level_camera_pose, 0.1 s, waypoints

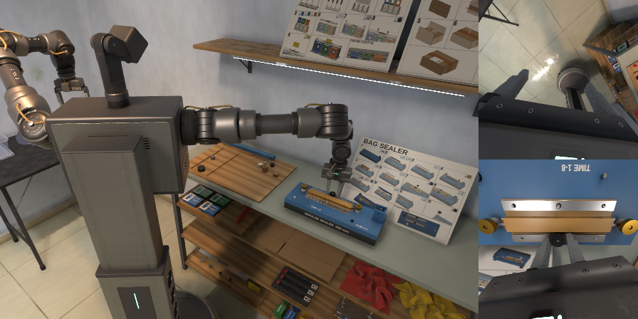R 390 781 1027, 0 100 0, -92 0 39, 31. L -755 506 1329, 0 100 0, 100 0 3, 110. Base. Camera 864, 0 52 86, 100 1 0
R598695507500600500408500539031 L311626582500600500600500503110 B500500500

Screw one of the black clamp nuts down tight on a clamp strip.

R598695507500600500403500476031
